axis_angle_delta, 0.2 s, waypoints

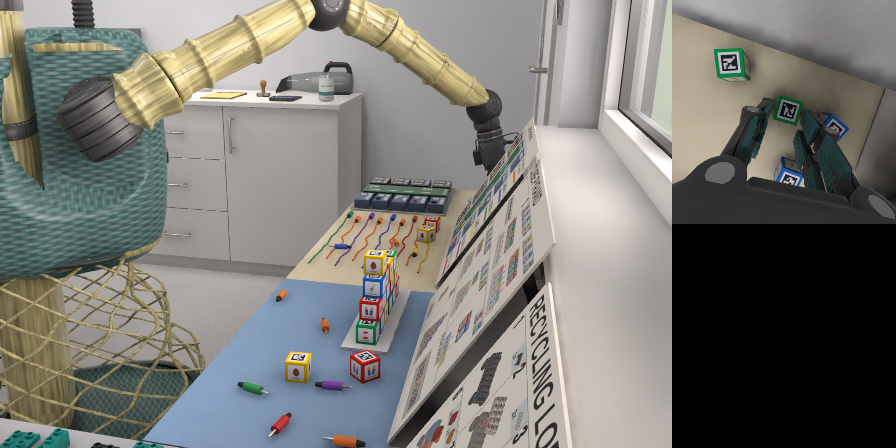R 1006 -158 737, 22 -13 -97, -52 -85 0, 39. Base. Camera 111 -1584 1168, 29 91 -29, 95 -30 0

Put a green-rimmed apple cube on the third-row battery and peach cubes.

position: 0.0 0.0 -0.5; rotation: -0.03 -0.95 0.32 0.1
base: 0.0 0.0 0.0
